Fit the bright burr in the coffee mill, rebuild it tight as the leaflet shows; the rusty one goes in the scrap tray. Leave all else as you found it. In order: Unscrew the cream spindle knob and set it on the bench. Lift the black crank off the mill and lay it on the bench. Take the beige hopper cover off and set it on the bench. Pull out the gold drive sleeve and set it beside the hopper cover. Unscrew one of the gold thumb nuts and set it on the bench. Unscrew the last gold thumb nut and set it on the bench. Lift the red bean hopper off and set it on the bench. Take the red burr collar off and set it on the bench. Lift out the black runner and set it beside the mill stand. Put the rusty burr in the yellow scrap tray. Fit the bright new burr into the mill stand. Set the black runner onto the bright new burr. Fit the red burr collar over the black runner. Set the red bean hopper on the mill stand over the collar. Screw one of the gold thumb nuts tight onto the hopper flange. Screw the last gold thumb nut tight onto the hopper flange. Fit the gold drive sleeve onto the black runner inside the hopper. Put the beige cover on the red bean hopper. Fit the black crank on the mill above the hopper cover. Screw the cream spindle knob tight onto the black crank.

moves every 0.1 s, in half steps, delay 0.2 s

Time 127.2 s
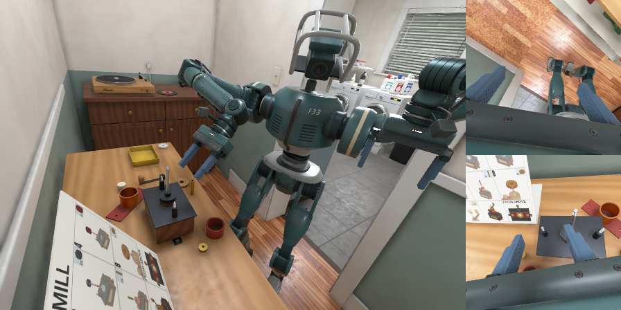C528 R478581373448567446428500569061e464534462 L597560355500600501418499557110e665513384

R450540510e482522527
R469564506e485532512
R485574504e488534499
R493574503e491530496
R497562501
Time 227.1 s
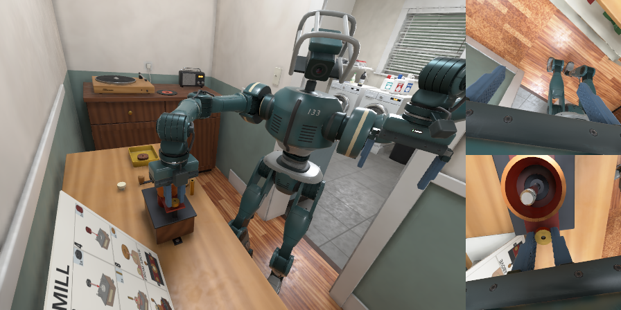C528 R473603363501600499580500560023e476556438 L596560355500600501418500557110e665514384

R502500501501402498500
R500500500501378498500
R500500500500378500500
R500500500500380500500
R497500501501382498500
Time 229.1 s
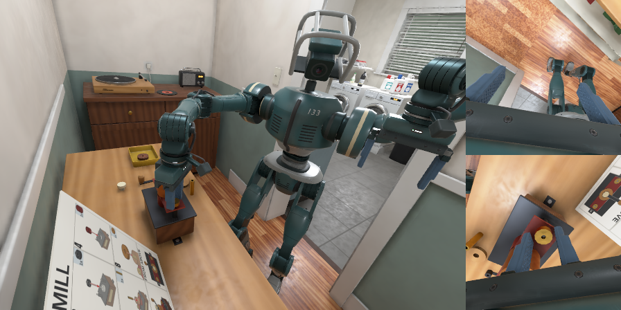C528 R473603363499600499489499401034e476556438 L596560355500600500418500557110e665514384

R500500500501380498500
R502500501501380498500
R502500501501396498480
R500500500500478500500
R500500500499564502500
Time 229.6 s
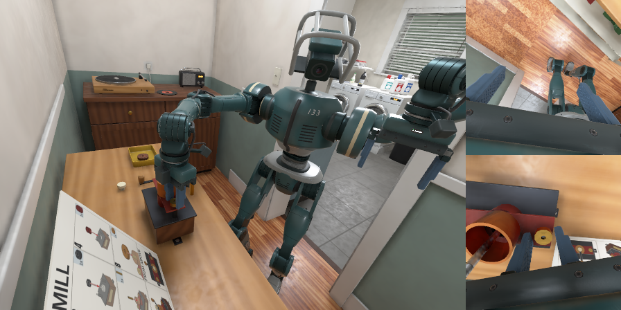C528 R473603363500600499583499444034e475556439 L596560355500600501418500557110e665514384

R500500500499610502500
R500500500500620500500
R500500500502620501500
R499500502501622503500
R499500502501620503500
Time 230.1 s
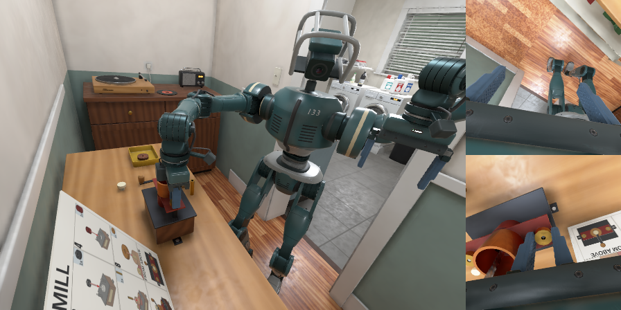C528 R473603363500600499530499405024e475556439 L596560355500600501418500557110e665514384

R499500502501622503500
R499500502499620502500
R499500502499620502500
R499500502499622502500
R499500502499622502500
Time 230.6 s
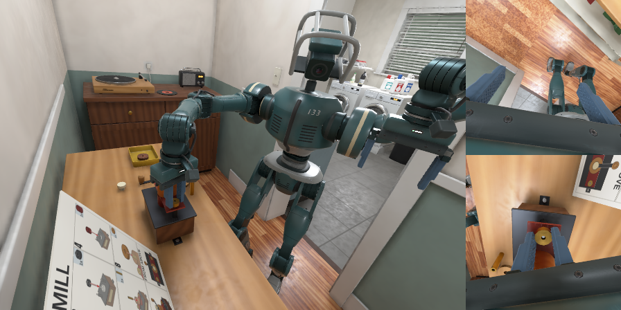C528 R473603363499600500430499429024e476556438 L596560355500600501418499557110e665514384

R499500502501622503500
R501500503501620503500
R501500503501622503500
R501500503501620503500
R501500503501620503500
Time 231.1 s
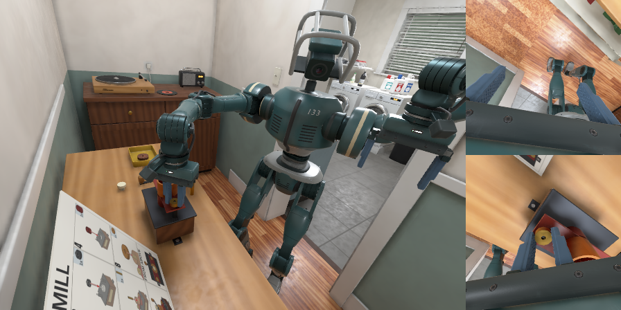C528 R473603363500600500405500530024e477556437 L596560355500600501418500557110e665514384

R501500503501622503500
R501500503501622503500
R501500503502622501500
R502500501502620501500
R502500501502620501500
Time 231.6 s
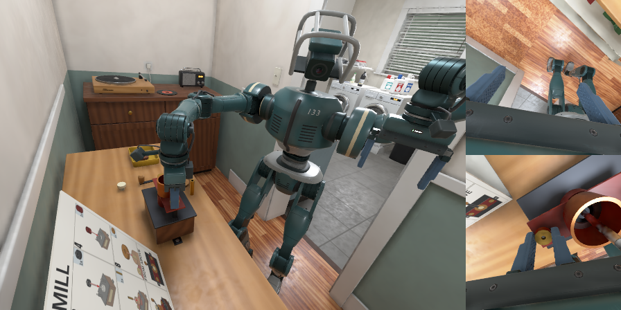C528 R473603363501600500484500599024e476556438 L596560355500600501418500557110e665514384

R502500501502620501500e501492503
R502500501502612501500
R502500501500570500500
R502500501500528500500
hold
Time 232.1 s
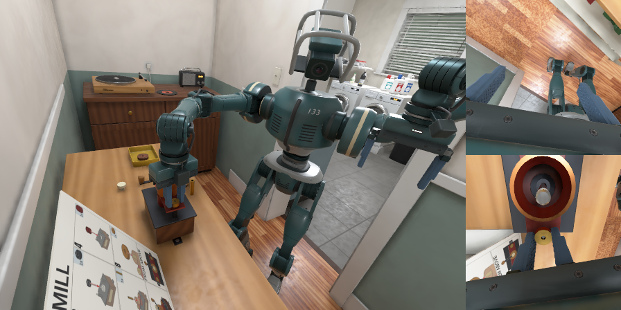C528 R473603363501600500577500564024e476555438 L596560355500600500418500557110e665513384

hold
R502500501500450500510
R502500501501402498500
R502500501501380498500
R502500501501376498500
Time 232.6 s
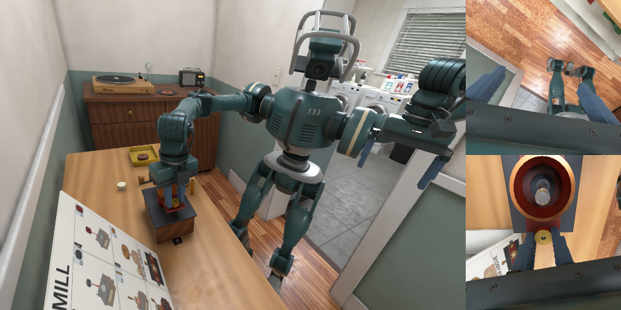C528 R473603363501600500565500576024e476555438 L596560355500600501418500557110e665513384

R502500501501376498500
R502500501501378498500
R499500502501380498500
R497500501501380498500
R498500499500380500500
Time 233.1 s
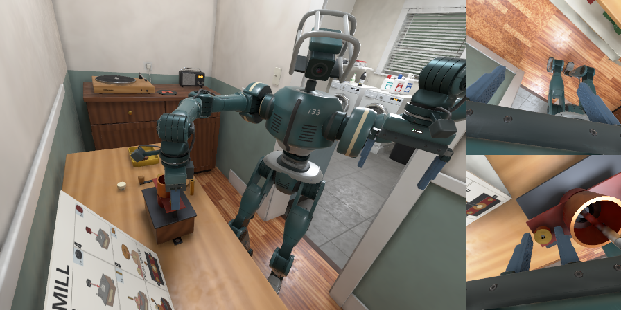C528 R474603363501600501461500592034e476555438 L597560355500600500418500557110e665513384

R500500500500378500500
R500500500501380498500
R500500500501380498500
R500500500501380498500
R500500500500380500500
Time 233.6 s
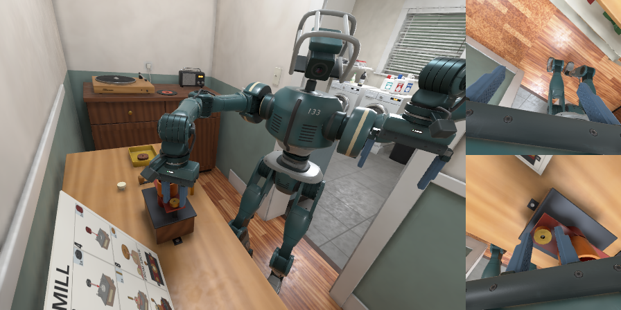C528 R473603363499600501400499507034e476555438 L596560355500600500418500557110e665513384

R498500499501378498500
R498500499501380498500
R501500498501380498500
R500500500501380498500
R502500501501380498500
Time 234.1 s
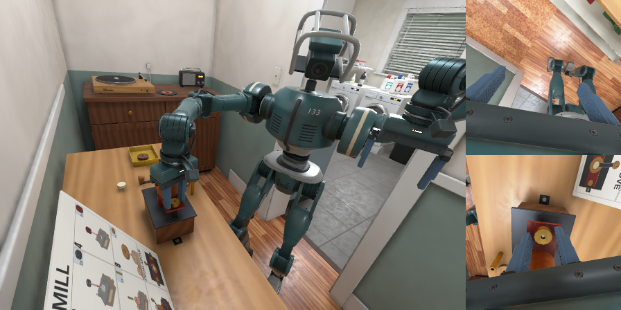C528 R473603363499600500448499415034e476555438 L596560355500600501418500557110e665513384

R502500501501380498500
R500500500501380498500
R500500500501380498500
R501500498501380498500
R501500498501394498479
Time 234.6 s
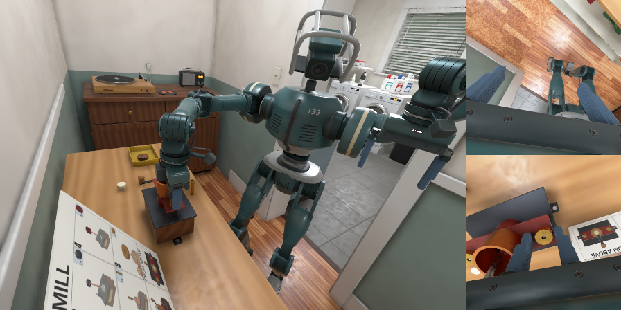C528 R473603363500600499551499414034e476555438 L596560355500600500418500557110e665513384

R500500500500476500500
R500502500499564502500
R500500500499610502500
R500500500500620500500
R500500500499622502500
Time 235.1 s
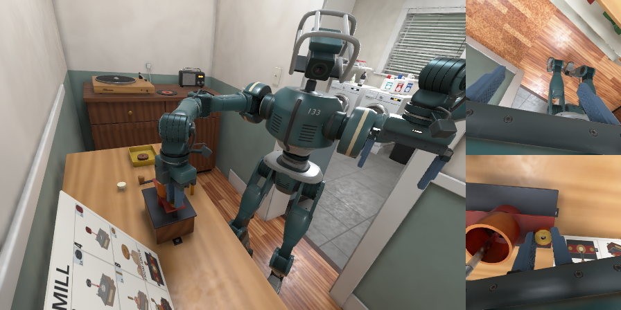C528 R473603363500600499568499427023e476556438 L596560355500600500418500557110e665513384

R499500502499622502500
R499500502499620502500
R499500502499620502500
R499500502499620502500
R499500502499620502500
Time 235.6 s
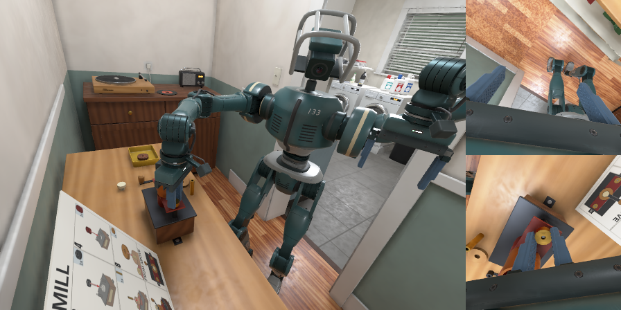C528 R473603363500600500466500406023e476555438 L596560355500600501418499557110e665513384

R499500502498622503500
R499500502499622504500
R499500502501620503500
R499500502501620503500
R499500502501622503500
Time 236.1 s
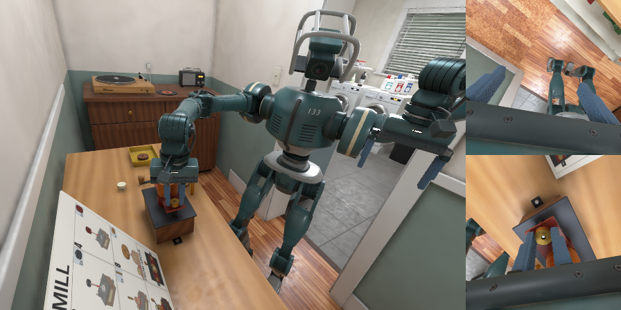C528 R473604363500600500401500487023e476556438 L596560355500600501418500557110e665513384

R501500503501622503500
R501500503501620503500
R501500503501622503500
R501500503501622503500
R501500503501620503500
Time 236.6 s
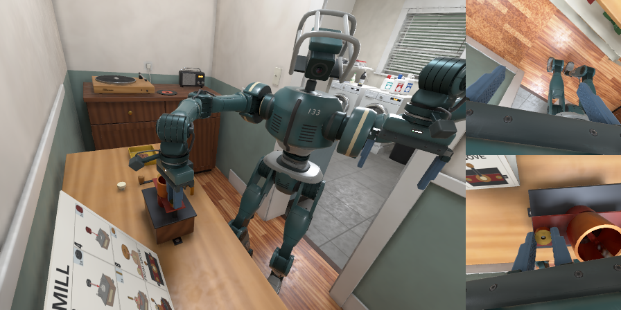C528 R473604363501600500443500582023e476556438 L596560355500600501418500557110e665513384

R502500501502620501500
R502500501502620501500
R502500501502620501500
R502500501502612501500
R502500501500574500500
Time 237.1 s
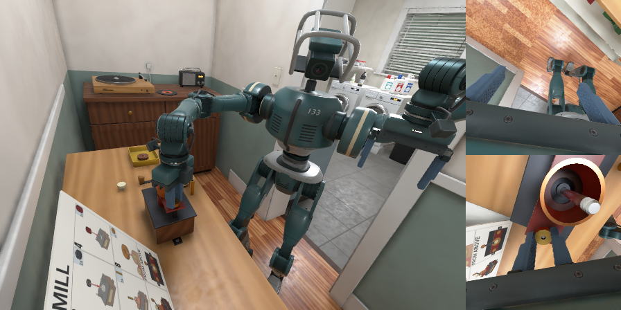C528 R473604363501600500547500588023e476556438 L596560355500600501418500557110e665513384

hold
R502500501500504500500
hold
R502500501500492500511
R502500501500450500500
R500500500500406500500
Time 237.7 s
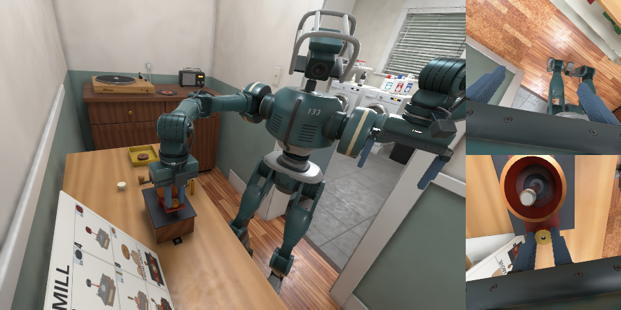C528 R473604363501600500580499560023e476556438 L596560355500600501418500557110e665513384

R497500501500384500500
R500500500501380498500
R500500500501380498500
R500500500500380500500
R497500501500380500500
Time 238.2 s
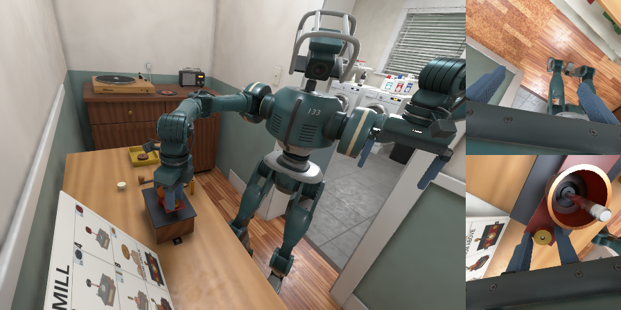C528 R473604363501600501514499599034e476556438 L596560355500600500418500557110e665513384

R498500499501380498500
R500500500501380498500
R500500500500380500500
R500500500500380500500
R500500500501380498500
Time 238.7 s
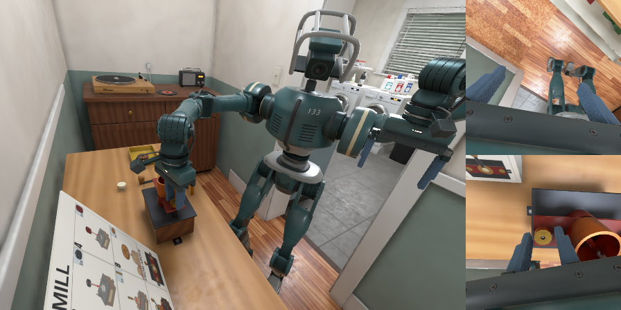C528 R473604363500600501419499559034e477556437 L596560355500600501418500557110e665513384

R500500500501380498500
R500500500501380498500
R500500500501380498500
R500500500501378498500
R500500500501380498500
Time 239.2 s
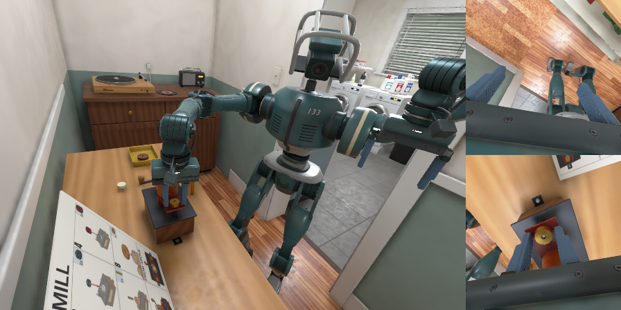C528 R473604363499600500411499455034e476556438 L596560355500600501418500557110e665513384

R501500498501378498500
R501500498501380498500
R500500500501380498500
R500500500501380498500
R500500500501380498500
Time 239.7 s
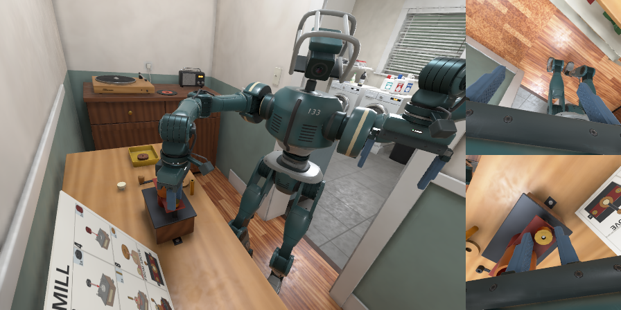C528 R473604363499600499500499400034e476556438 L596560355500600501418500557110e665513384

R500500500501380498500
R500500500501398498480
R500500500500478500500
R500500500499564502500
R500500500499612502500
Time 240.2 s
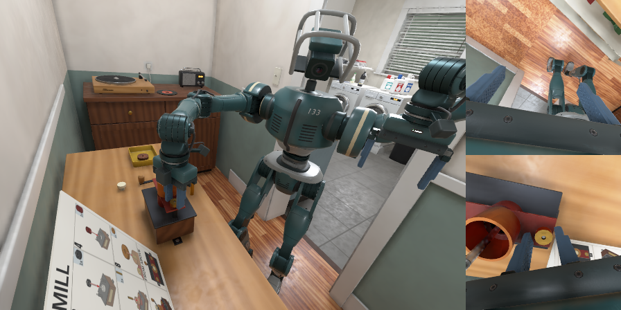C528 R473604363500600499587499450033e476556438 L596560355500600501418500557110e665513384

R500500500499620502500
R500500500499620502500
R499500502499620502500
R499500502499620502500
R499500502499622502500
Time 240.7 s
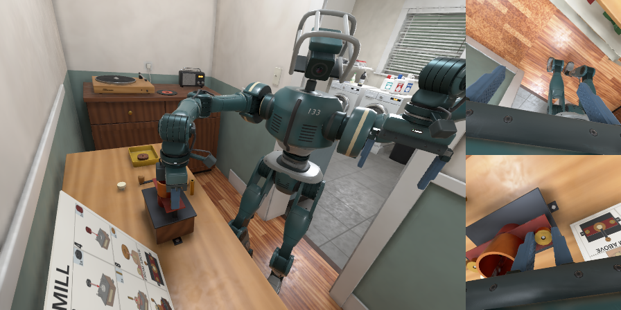C528 R473604363499600499520499402025e475556438 L596560355500600501418500557110e665513384

R499500502499620502500
R499500502499622502500
R499500502499620502500
R499500502501622503500
R499500502501622503500
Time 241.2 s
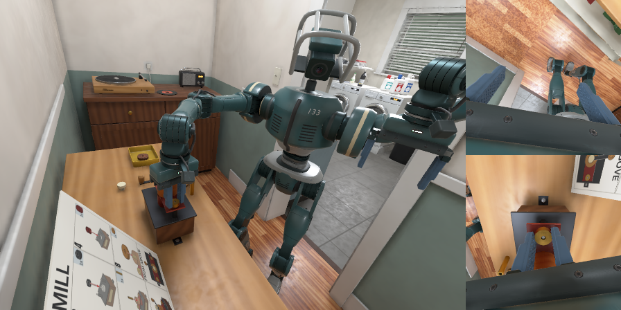C528 R473604363500600500422500437025e476556438 L596560355500600501418499557110e665513384

R499500502499622504500
R501500503499620504500
R501500503501620503500
R501500503501622503500
R501500503501622503500
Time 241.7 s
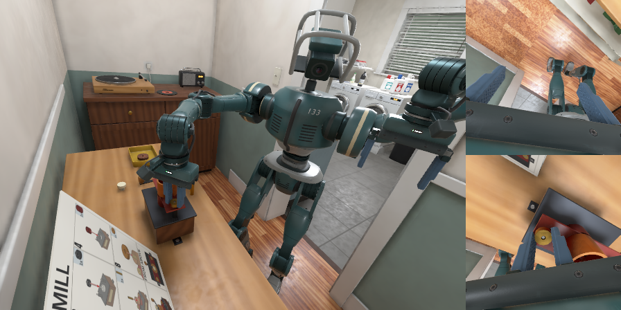C528 R473604363500600500408500540025e476556438 L596560355500600501418500557110e665513384

R501500503502620501500
R501500503502620501500
R502500501502620501500
R502500501502622501500
R502500501502620501500
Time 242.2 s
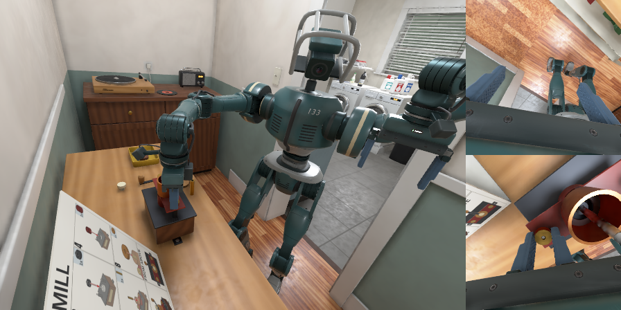C528 R473604363501600500494500600025e476556438 L596560355500600501418500557110e665513384

R502500501502612501500
R502500501500572500500
R502500501500528500500
hold
hold
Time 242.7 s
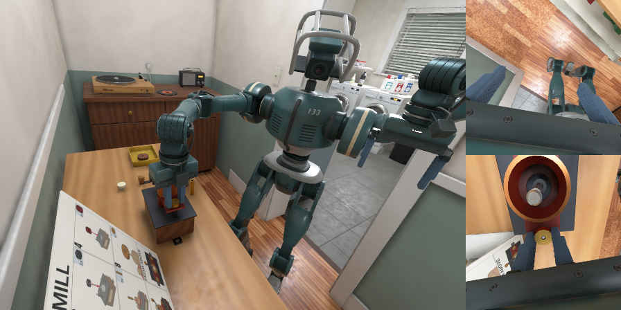C528 R473604363501600500579499562025e476556438 L596560355500600501418500557110e665513384

R502500501500524500500
R502500501500548500500
R500500500500558500500
R500500500499556502500
R500500500499536502500
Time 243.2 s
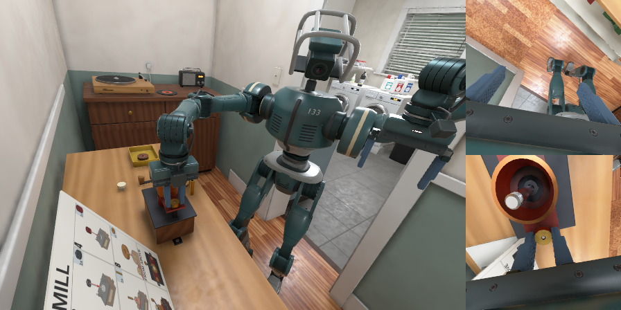C528 R473604363501600499589499546025e476556438 L596560355500600501418500557110e665513384

hold
R500500500502504501500
hold
hold
R500500500500500500510
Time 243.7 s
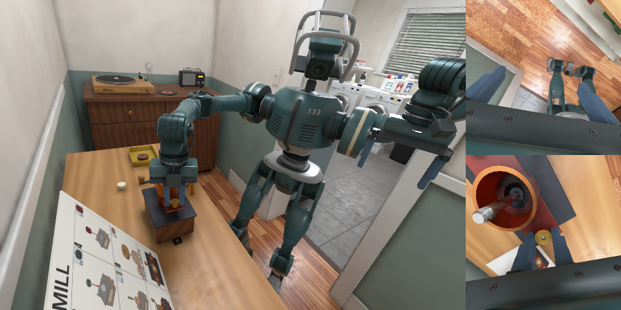C528 R473604363501600499598499521025e476556438 L596560355500600501418500557110e665513384

R500500500500500500509
hold
hold
R500498500
R500486500
R500468500
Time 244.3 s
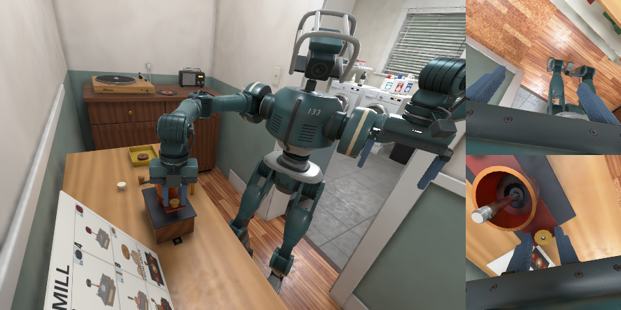C528 R473604363501600500598499520034e476556438 L596560355500600500418500557110e665513384

R500442500
R502422504500498500500
R502412518500490500500
R503414538500478500500
R503434567500460500500e452464562
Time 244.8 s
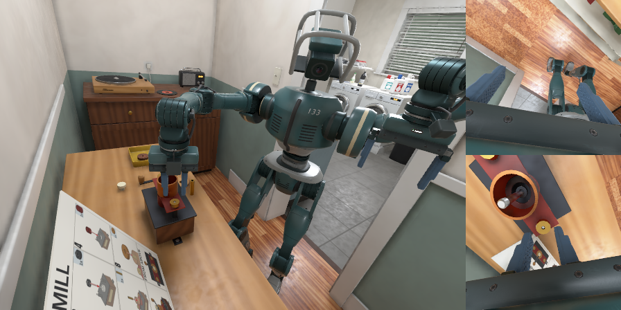C528 R473593363501600500598499521034e477551438 L596560355500600501418500557110e665513384

R507460594500442500495e436464589
R508488614501432498500e431468610
R510510618501432498500e438490608
R510542608503436499500
R509570590503444499500
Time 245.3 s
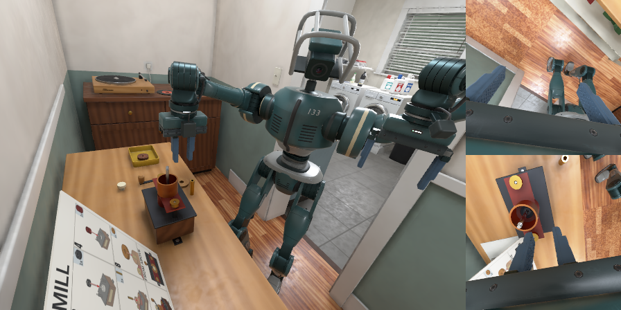C528 R475578382500600499582501557029e465541456 L596560355500600501418499557110e665514384

R506598571503456499500
R504610555501466498500
R505610547501472498500
R506600542501476498500
R503572531501484498500
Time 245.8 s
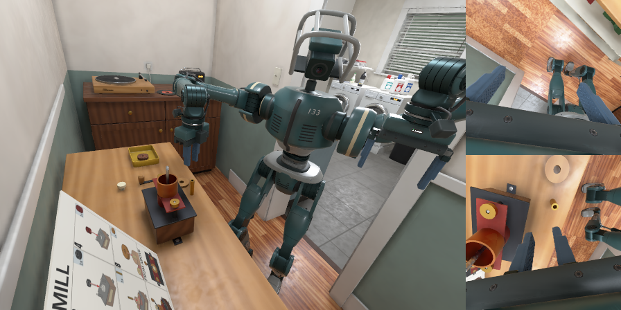C528 R477597404499600499548501588029e454550476 L596560355500600501418499557110e665514384

R502544518500490500500
R500520507
hold
R500500500
hold
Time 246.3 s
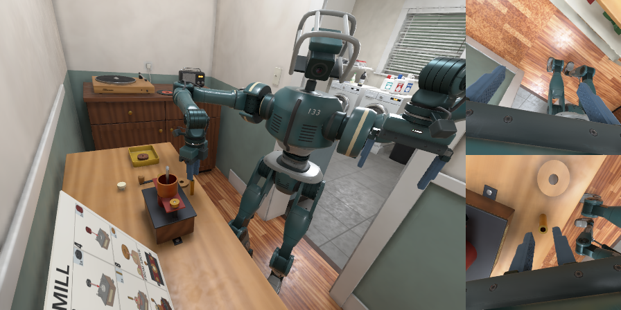C528 R478614411500600499535501594029e452558482 L596560355500600501418499557110e665514384

R500502500
R500516500
R501532498
R501538498
R501536498500500500471
R500522500
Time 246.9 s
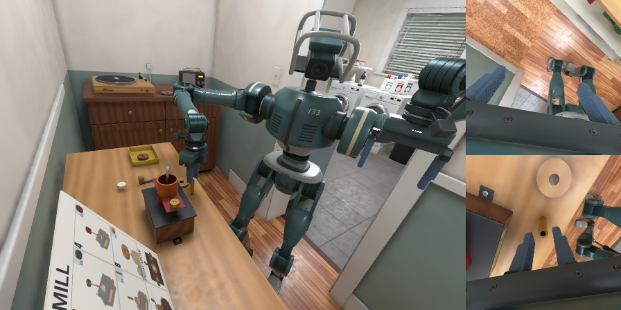C528 R478618411500600500536500593029e452559482 L596560355500600500418500557110e665514384

hold
hold
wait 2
R500498500
R500486500
R499468497500498500500
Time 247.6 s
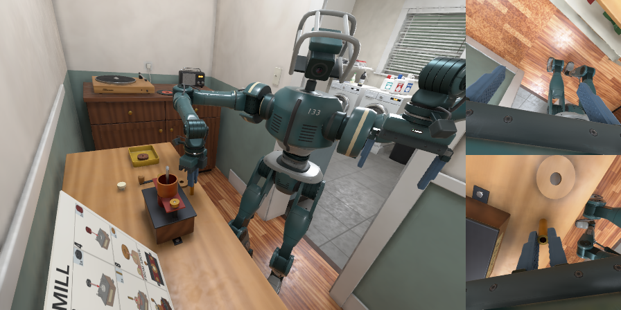C528 R478622411500600500536500593015e452561482 L596560355500600500418500557110e665514384

R498440489500492500500
R493414478500484500500
R487398462502472501500
R484390448500460500500
R481386442501454498500
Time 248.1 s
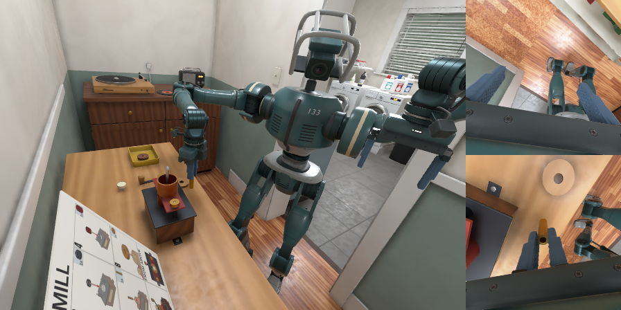C528 R477611409500600500530500595015e453557480 L596560355500600500418500557110e665514384

R481388442500454500500
R480392441500454500500
R481398439500452500500e542436441
R476418431500446500500e549440437
R476442428497442501500
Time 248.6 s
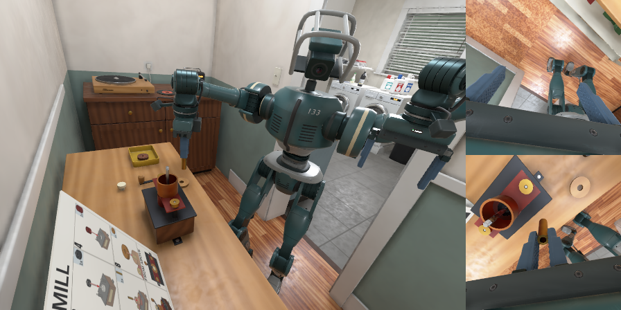C528 R472581394500600501491499600015e459545466 L596560355500600500418500557110e665513384

R481472442497454501500
R485490461499470502500
R491498482499484502500
R496502492
R499502497500498500500
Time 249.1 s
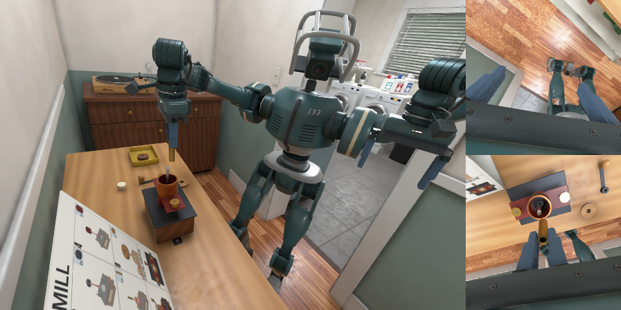C528 R467568379500600500451500587015e470536451 L596560355500600500418500557110e665513384

hold
hold
hold
R492508497498500499500
R487518494497500501500
